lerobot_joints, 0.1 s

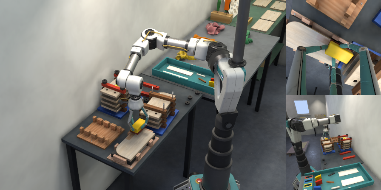R joints 97 31 -107 97 -88 75 14, 494 -53 88, 0 0 -100, -63 -78 0, 47, tips 0 -27 197, 27 16 199, -27 16 199. Torso joints 362. Base. Camera 631 1566 1437, -9 -82 -57, -99 11 0
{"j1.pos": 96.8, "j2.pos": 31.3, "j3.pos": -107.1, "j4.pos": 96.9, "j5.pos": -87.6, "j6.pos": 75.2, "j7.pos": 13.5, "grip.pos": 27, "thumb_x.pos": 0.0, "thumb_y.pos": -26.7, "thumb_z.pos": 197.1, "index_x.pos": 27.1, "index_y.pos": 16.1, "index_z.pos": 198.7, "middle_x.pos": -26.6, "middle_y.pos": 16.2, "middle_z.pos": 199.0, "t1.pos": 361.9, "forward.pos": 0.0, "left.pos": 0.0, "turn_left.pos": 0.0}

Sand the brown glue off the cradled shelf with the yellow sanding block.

{"j1.pos": 96.1, "j2.pos": 31.4, "j3.pos": -107.3, "j4.pos": 96.8, "j5.pos": -88.3, "j6.pos": 74.6, "j7.pos": 13.6, "grip.pos": 18, "thumb_x.pos": 0.0, "thumb_y.pos": 9.2, "thumb_z.pos": 184.1, "index_x.pos": -28.5, "index_y.pos": -11.4, "index_z.pos": 170.2, "middle_x.pos": 29.4, "middle_y.pos": -11.8, "middle_z.pos": 170.0, "t1.pos": 362.0, "forward.pos": -0.1, "left.pos": 0.1, "turn_left.pos": 0.0}
